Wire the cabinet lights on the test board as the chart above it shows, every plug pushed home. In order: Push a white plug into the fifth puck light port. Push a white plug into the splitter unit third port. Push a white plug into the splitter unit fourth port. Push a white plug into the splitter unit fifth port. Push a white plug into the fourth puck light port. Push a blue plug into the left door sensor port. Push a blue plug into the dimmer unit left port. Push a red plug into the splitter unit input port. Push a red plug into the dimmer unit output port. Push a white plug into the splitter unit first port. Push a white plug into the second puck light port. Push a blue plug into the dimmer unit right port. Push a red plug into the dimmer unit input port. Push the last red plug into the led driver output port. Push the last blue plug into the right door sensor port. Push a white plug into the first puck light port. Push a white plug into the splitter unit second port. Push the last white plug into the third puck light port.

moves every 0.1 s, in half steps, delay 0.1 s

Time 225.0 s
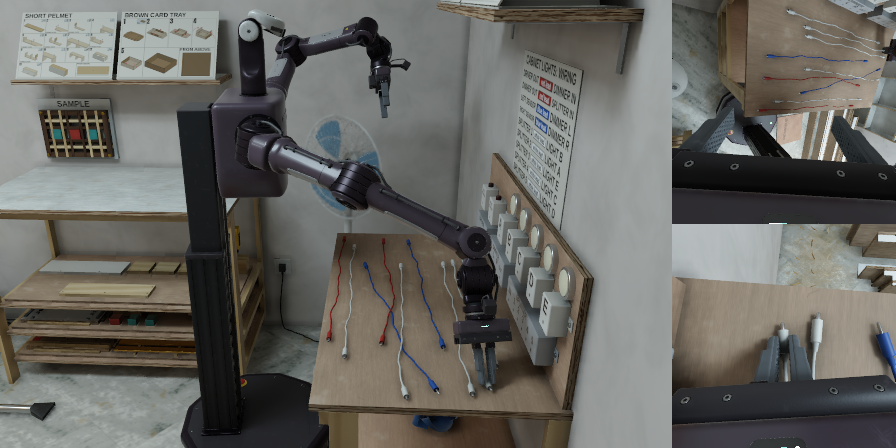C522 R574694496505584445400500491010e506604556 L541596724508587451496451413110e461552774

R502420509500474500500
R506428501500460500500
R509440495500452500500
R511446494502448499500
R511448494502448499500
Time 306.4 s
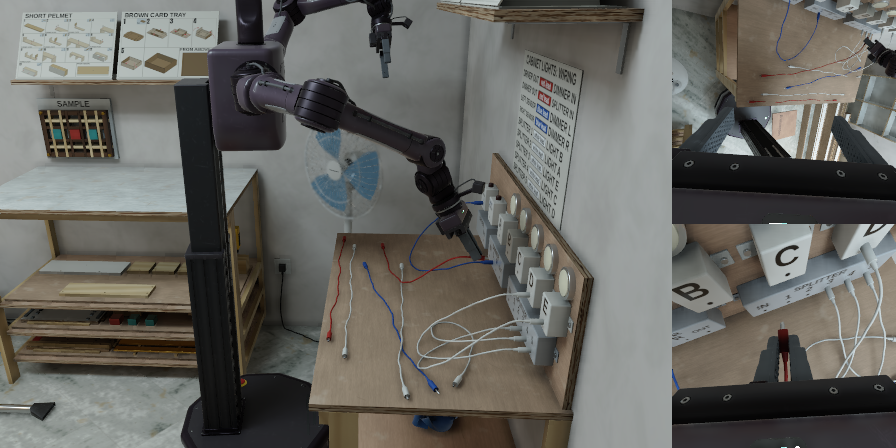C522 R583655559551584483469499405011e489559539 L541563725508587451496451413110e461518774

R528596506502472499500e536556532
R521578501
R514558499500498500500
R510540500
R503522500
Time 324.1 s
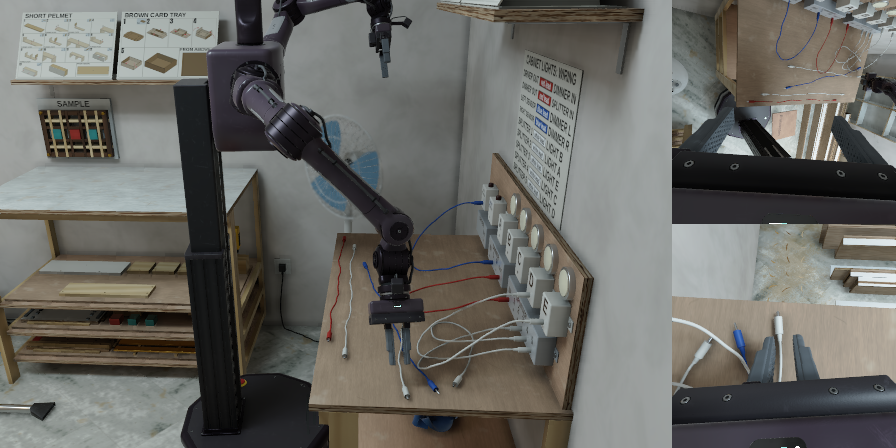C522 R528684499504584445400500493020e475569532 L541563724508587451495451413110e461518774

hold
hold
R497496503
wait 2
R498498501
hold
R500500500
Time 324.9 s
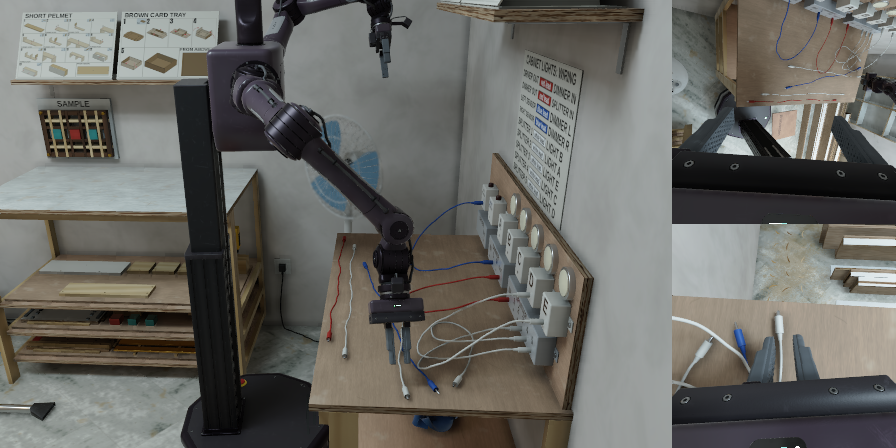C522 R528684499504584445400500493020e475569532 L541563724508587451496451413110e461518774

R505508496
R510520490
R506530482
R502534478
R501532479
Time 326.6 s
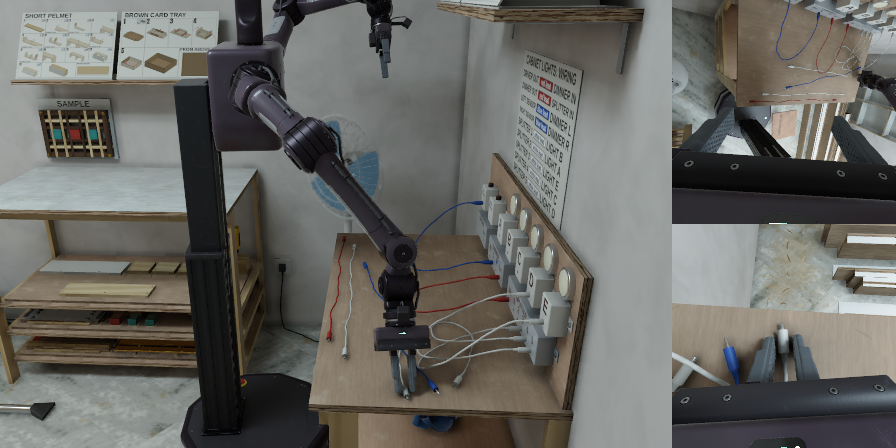C522 R531696491504584445400500493017e483577538 L541563724508587451496451413110e461518774

hold
R498486504
R498462510
R500432516500496500500
R506410523500490500500
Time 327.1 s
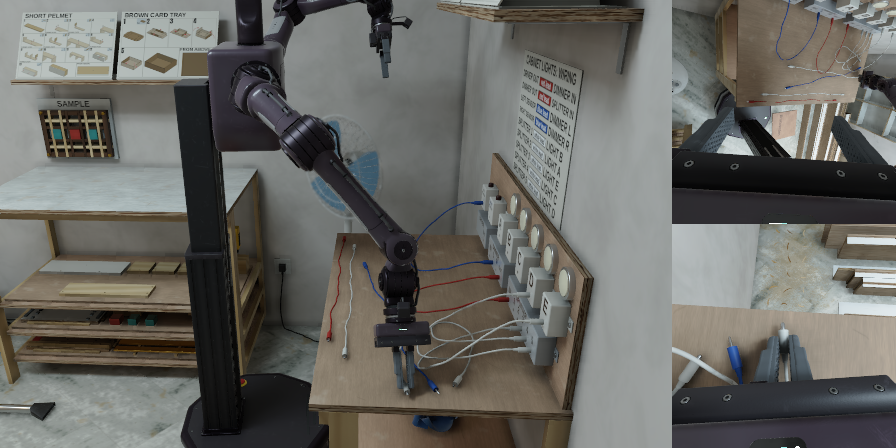C522 R531692492504584445400500493011e480574536 L541563724508587451496451413110e461518774

R513394526500480500500
R523386528500468500500
R528384532500460500500
R536384535500456500500
R546396545500456500500
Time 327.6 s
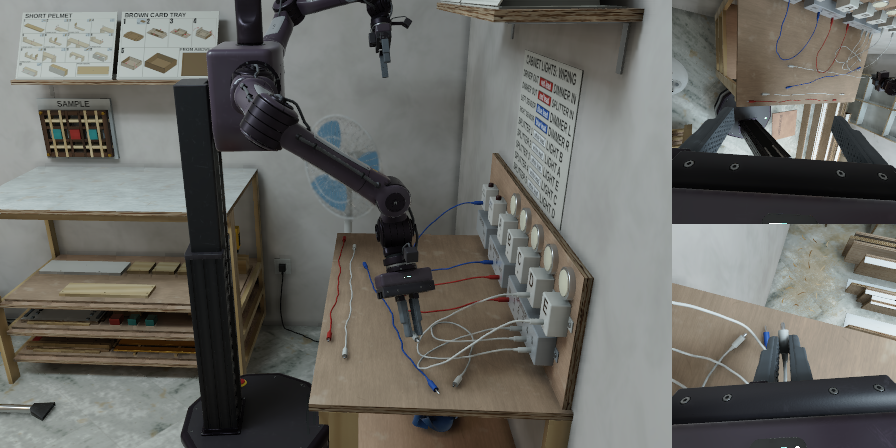C522 R536664499517584448405501470011e461563528 L541563724508587451496451413110e461518774

R560412559498456501500
R574436574498454501500
R586462585500454500500
R591480588500456500500e560492508
R590492590500458500500e571490515
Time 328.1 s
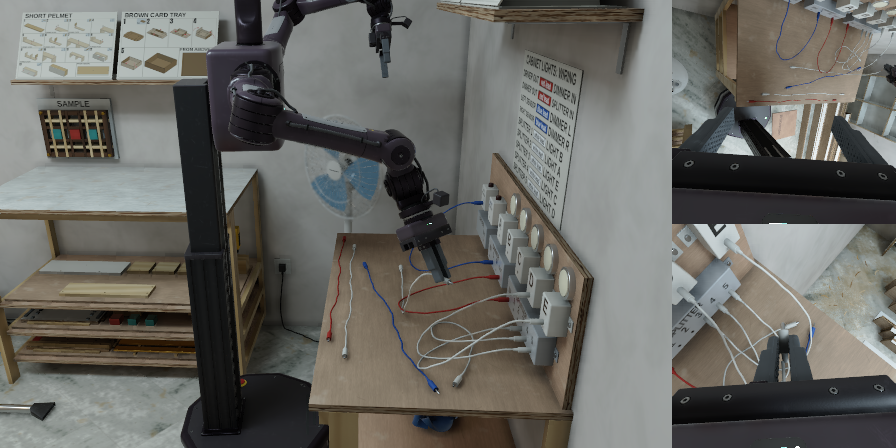C522 R554643517537584460426500432011e459561527 L541563724508587451496451413110e461518774

R587504589502458499500e572492517
R586518588500454497500
R575542578500452497500
R558574563500452500500
R545596546500456500500
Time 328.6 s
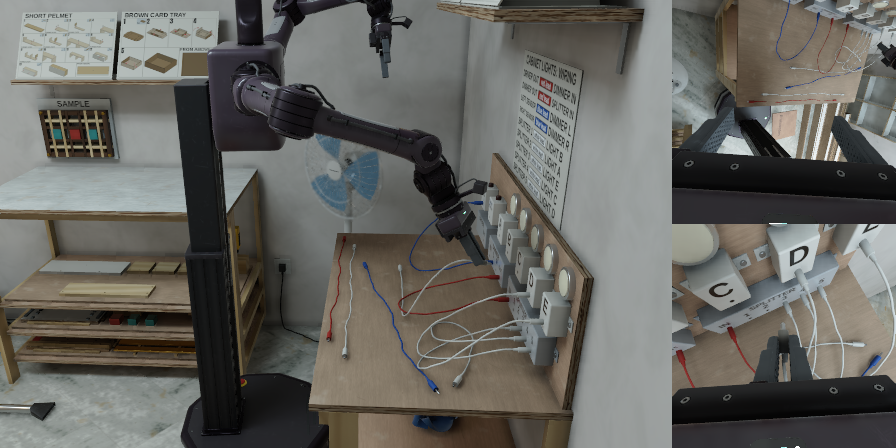C522 R579648541550584479462500408011e477560533 L541563724508587451495451413110e461518774

R533608532502460499500
R525600518502472499500
R519582508500486497500
R514562502e540534534
R510546500
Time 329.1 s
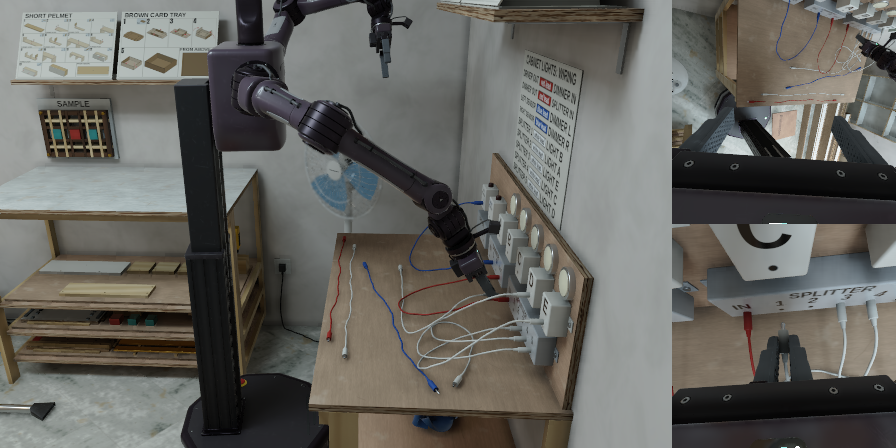C522 R589674549554584495492500400011e491570541 L541563724508587451496451413110e461518774

R506528498500502500500
R499512498
hold
hold
hold
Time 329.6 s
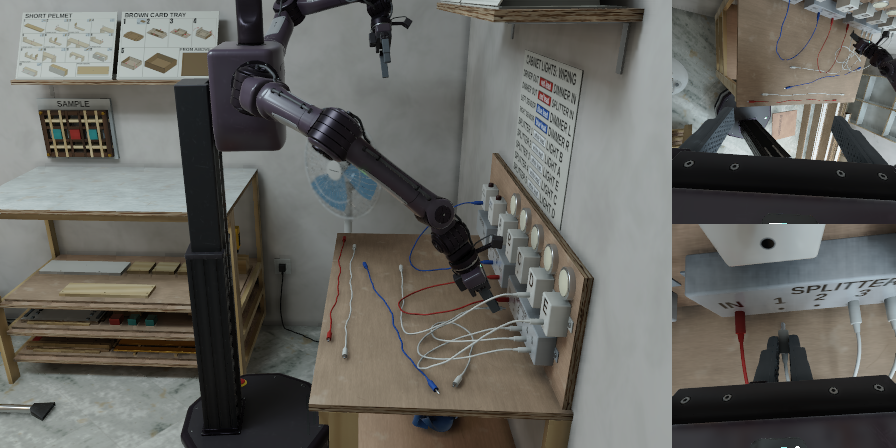C522 R591681549555584495491500400011e495574545 L541563724508587451496451413110e460518774

hold
R497500500
R497500500
hold
hold
R512498498
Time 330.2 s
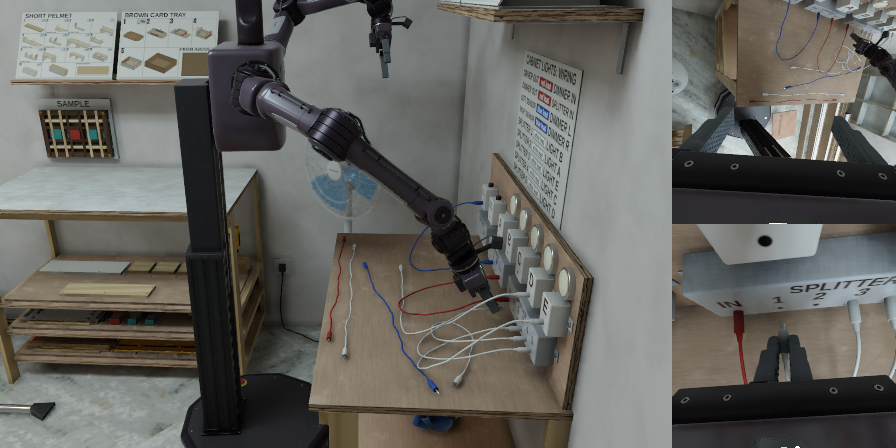C522 R591681548555584495491500400011e495574545 L541563724508587451496451413110e461518774

R523498500
R521498501
R516498500
R513496500
R513494500
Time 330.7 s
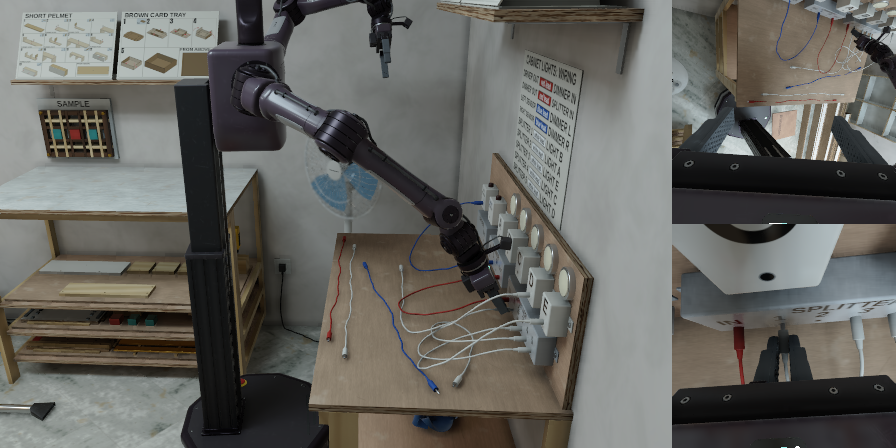C522 R596682548554584495491500400011e498575549 L541563724508587451496451413110e461518774

R520494497
R525492496
R523492497499500496500
R517494496
R503494497
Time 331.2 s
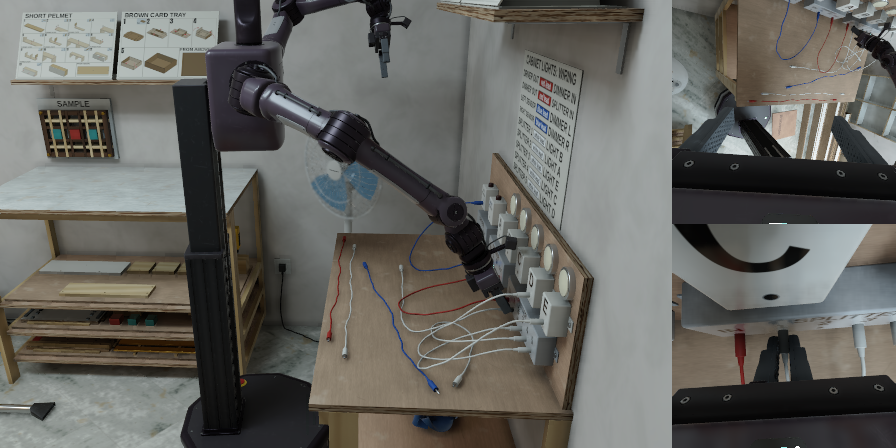C522 R598682548553585496492500400011e501577552 L541563724508587451495451413110e461518774

R494494499
R494494499
hold
R496494501
hold
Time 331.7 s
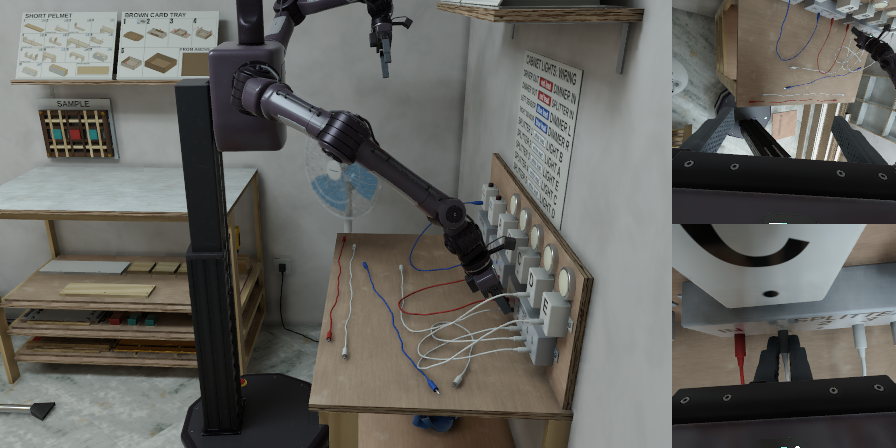C522 R598682548554584496492500400011e500576550 L541563724508587451496451413110e460518774

R496494501499500498510
R496494501500500500509
hold
hold
hold
hold
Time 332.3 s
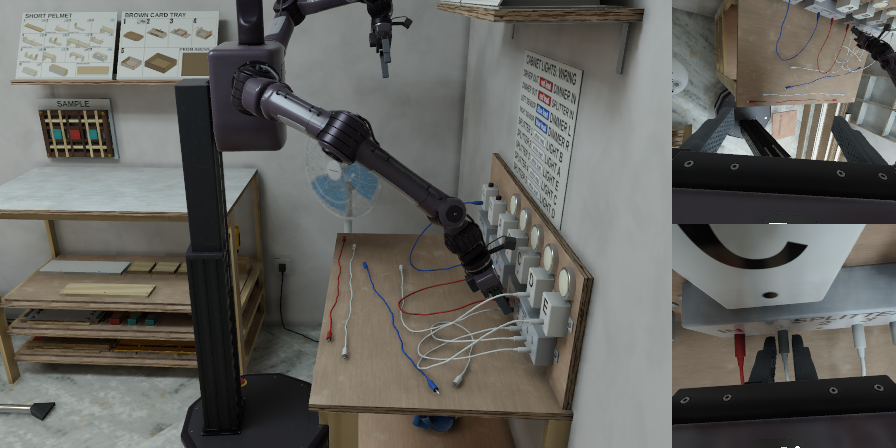C522 R598681548554584495492500400021e500576550 L541563724508587451496451413110e460518774

R496496501
R484478503
R470454504499498498500
R465428510499490498500
R465408520500478500500
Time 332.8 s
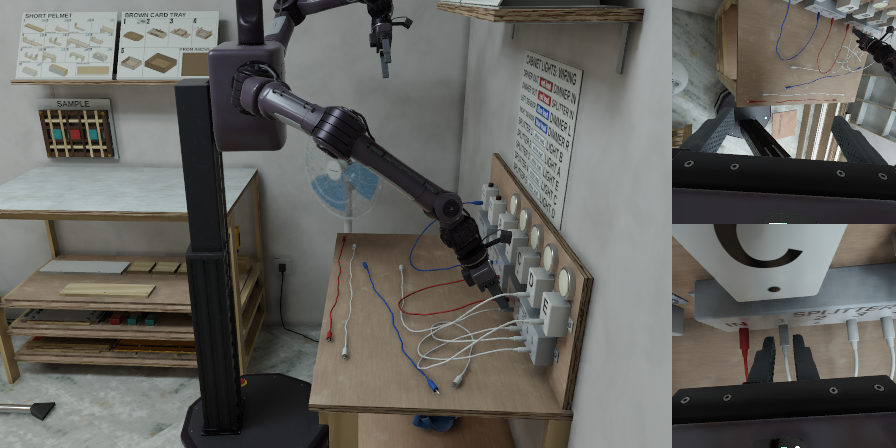C522 R595676548555584495492499400020e496572545 L541563724508587451496451413110e461518774

R468392531501466502500
R470390542501458502500
R466404560500452500500
R457424578500448500500e470470485 Le507498497
R445456595501448502500
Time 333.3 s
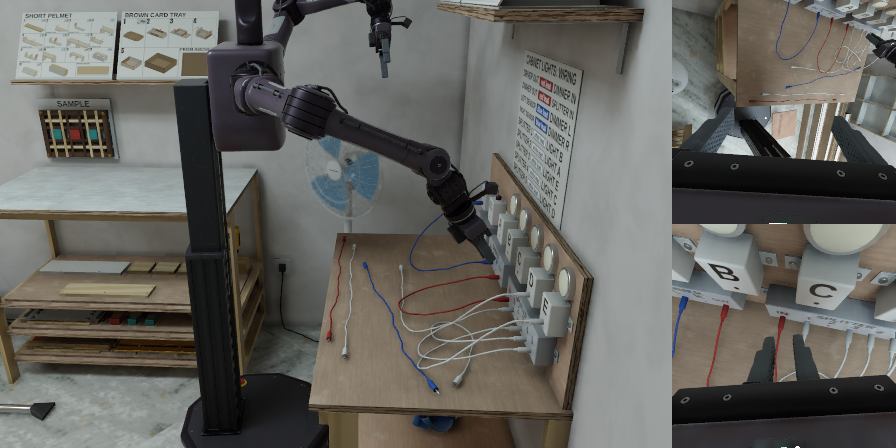C522 R586649559554583513525499403020e481559534 L541563724508587451495451413110e461518774

R437484607501450502500
R432506611500452503500
R435514611500454500500
R434520609500454500500
R434522607501454502500e528498513
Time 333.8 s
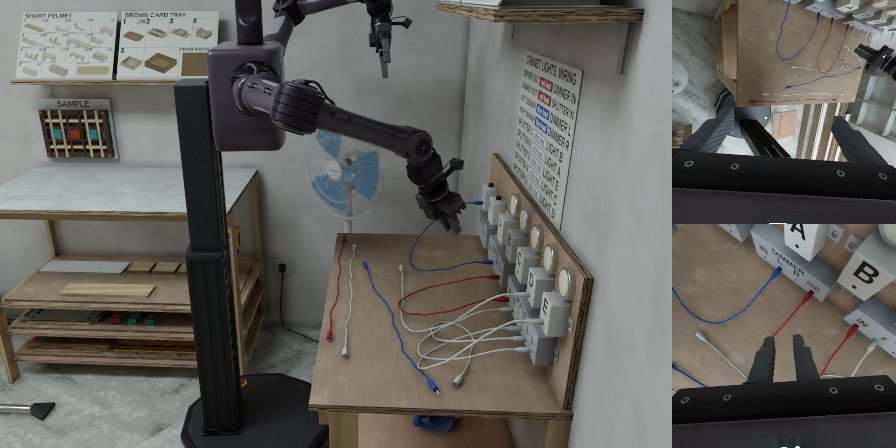C522 R569645587541584536566499425020e477557533 L541563724508587451496451413110e461518774

R436526605501454502500e539500520
R437532604500454500500e547502524
R439548597500452500500e558510531
R445564585500452500500e564520541
R458584562500454500500e564532548
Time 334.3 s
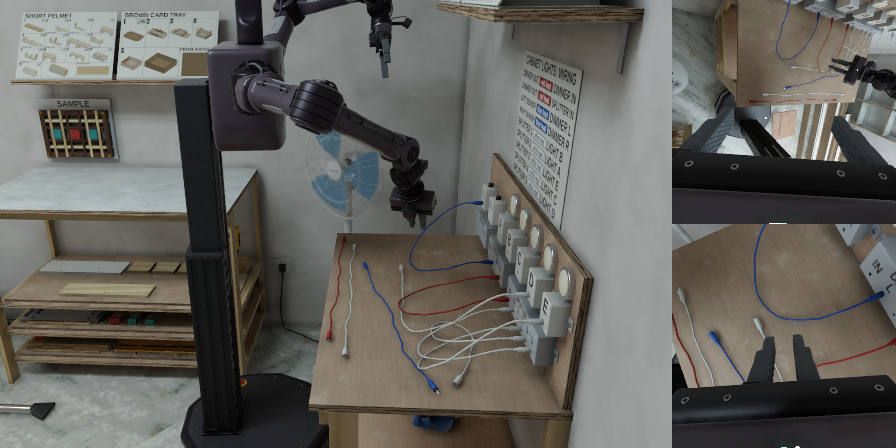C522 R552655616521584550592499462020e488558538 L541563724508587451495451413110e461518774

R471596541500460500500e558546551
R483590524501474502500e542552543
R492572512502488499500
R497552505
R497538503
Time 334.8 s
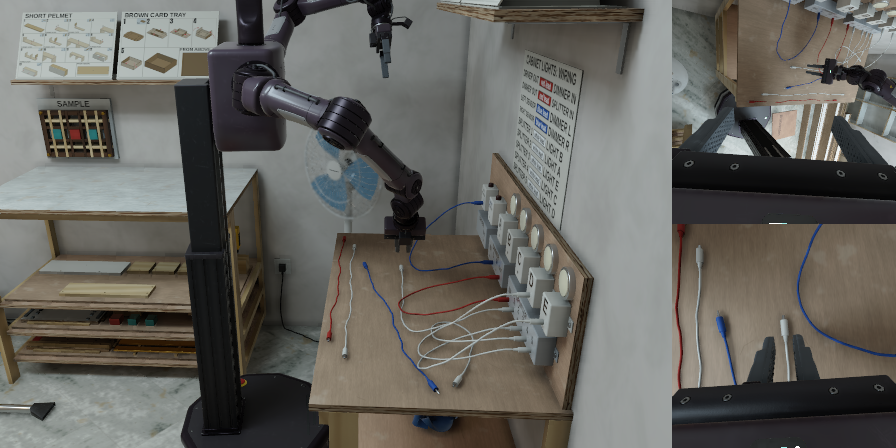C522 R546679627505584554600500492020e501570549 L541563725508587451496451413110e461518774

R498520501
hold
R500498500
hold
hold
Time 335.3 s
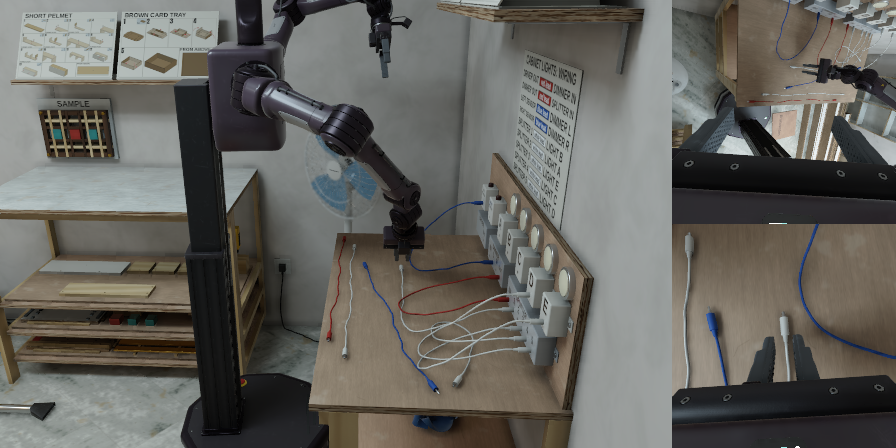C522 R545684628505584554600499492020e502573552 L541563725508587451496451413110e461518774

hold
R502520512500498500500
R504540525
R503544529500498500500
R502536524
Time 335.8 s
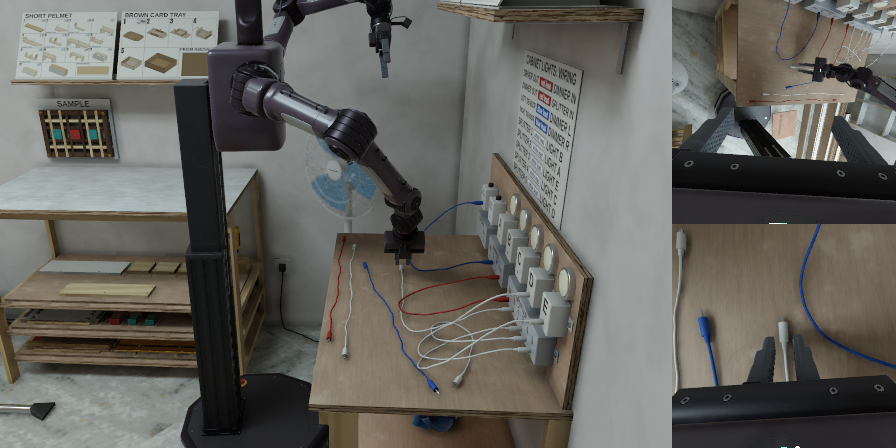C522 R546690632504584554600499493020e504576555 L541563724508587451496451413110e461518774

R498528517500500500500
R498520510
R498508504
hold
hold
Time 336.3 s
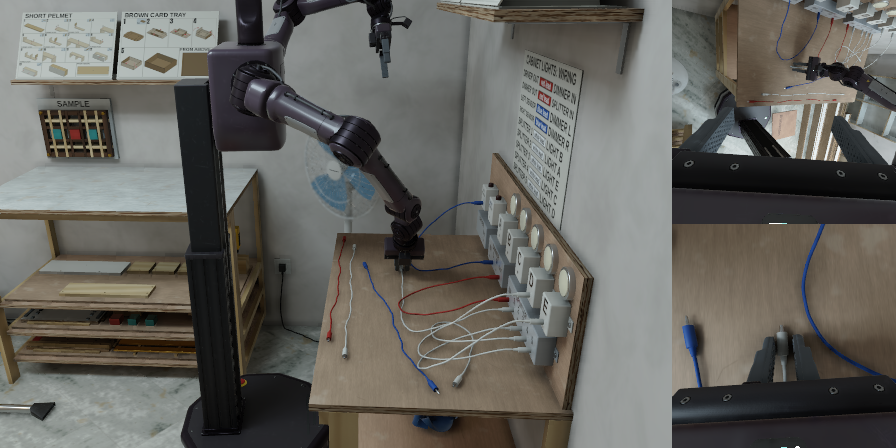C522 R547696635504584554600500493020e506581560 L541563725508587451495451413110e461518774

hold
R497500500500500500480
hold
hold
hold
R499496498
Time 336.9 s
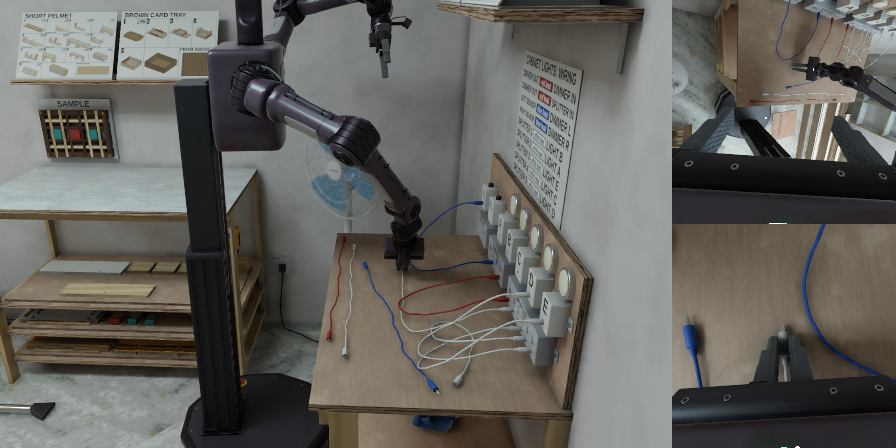C522 R547696635504584554600500493011e506581561 L541563725508587451495451413110e461518774

R499474493
R499446486500502500500
R504420479500512500500
R507402474500524500500
R513394472500536500500
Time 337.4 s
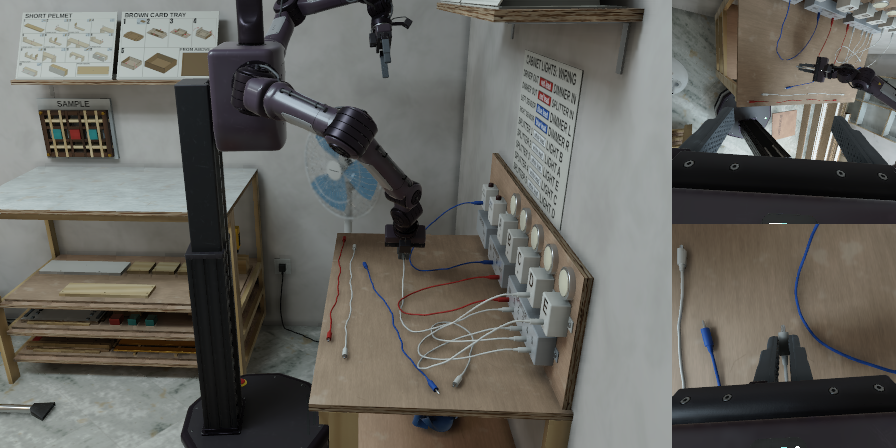C522 R548682632508584553599500486011e504575554 L541563725508587451496451413110e461518774

R517396471500548500500
R525398470500554500500e455462457
R528404465502554499500e461464467
R535418457502552499500
R540434448500552500500
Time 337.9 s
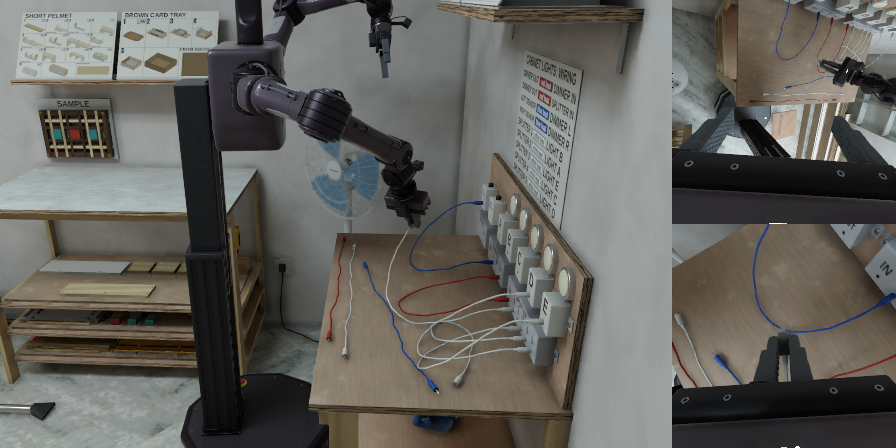C522 R554654623532584544582499442011e490563540 L541563724508587451495451413110e461518774

R549454433500554500500
R557472421500554500500
R565484415500554500500
R565490412500554500500
R566494409500554500500
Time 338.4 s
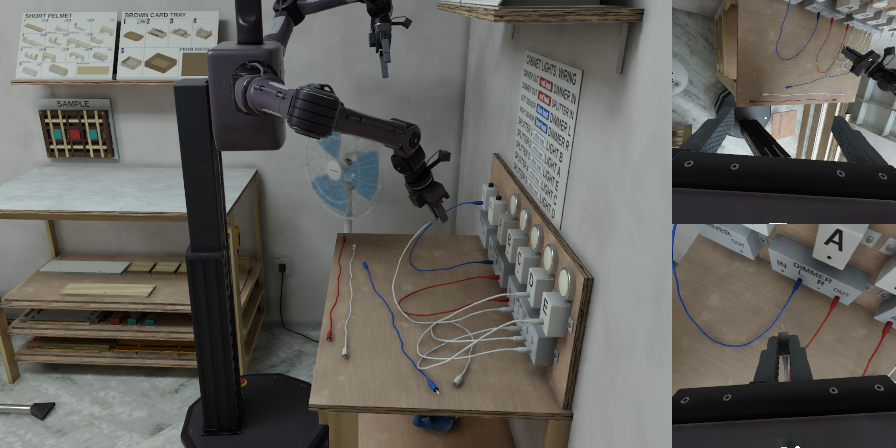C522 R570645602550584523542500409011e485560536 L541563724508587451496451413110e461518774

R564496410499552498500e524496511
R562500412499552498500e531498519
R562506417500550500500e540500524
R549528443500534500500e540510527
R536546471499514498500
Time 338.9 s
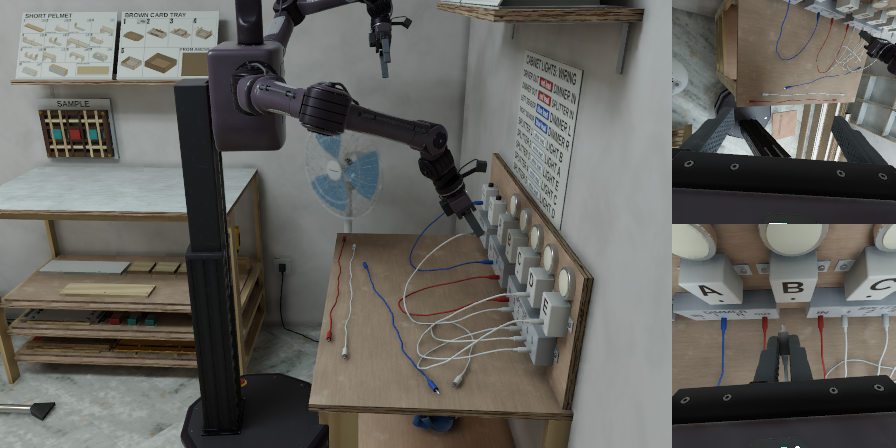C522 R589646578555584498495501400011e491560540 L541563724508587451496451413110e461518774

R522550490499504498500
R512538498
R503520500
hold
hold
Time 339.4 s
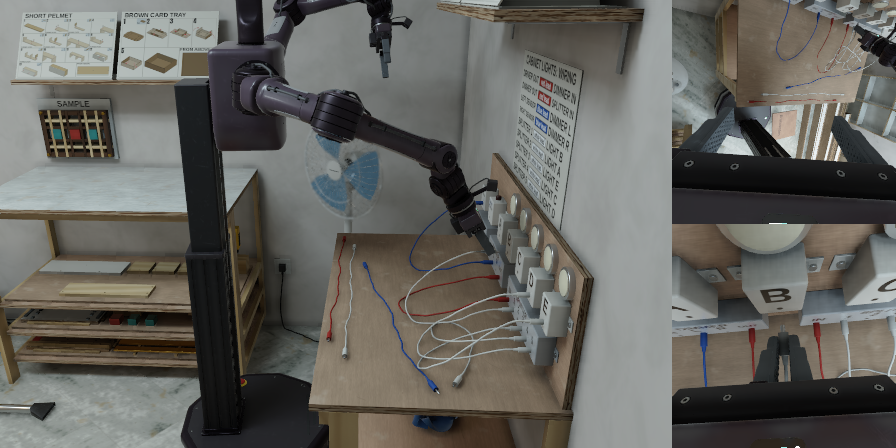C522 R594656576555584495491500400011e496564545 L541563724508587451496451413110e461518775

R497498500
hold
R500500500
R514500502
R528500500500498500500
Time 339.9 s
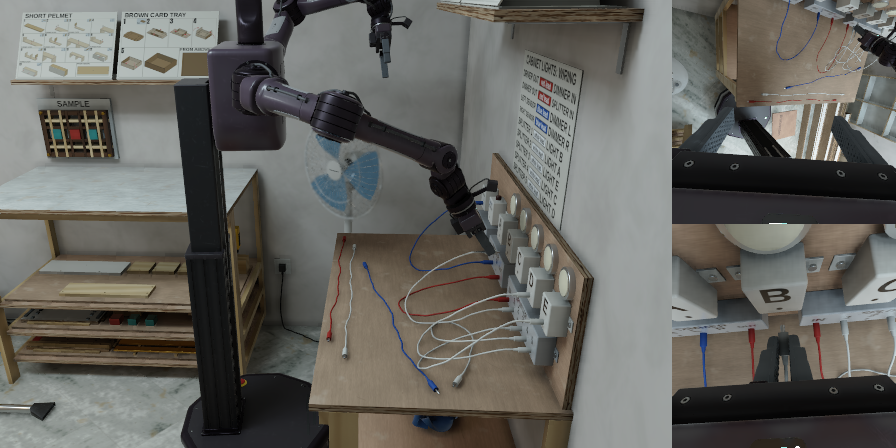C522 R594657576555584495491500400011e496564545 L541563724508587451496451413110e461518774

R526500500
R516500500
R512498498
R516496497
R522496498
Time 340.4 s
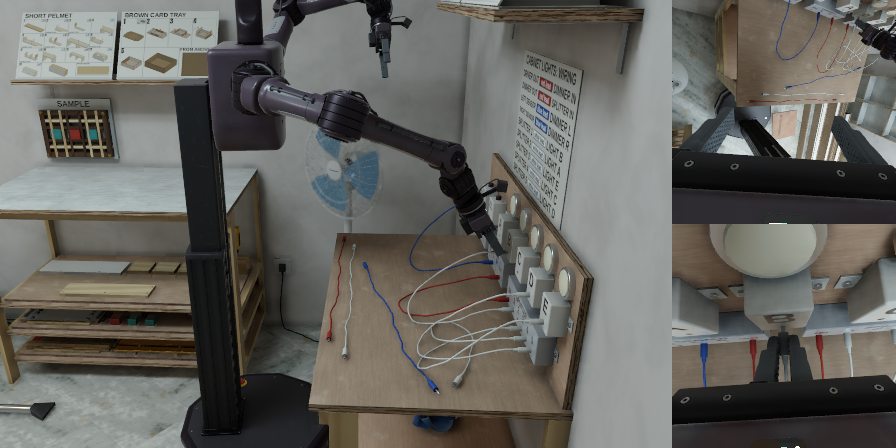C522 R600657576554584496492500400011e500565548 L541563725508587451495451413110e461518774

R526496497
hold
hold
R504496499
R497496500
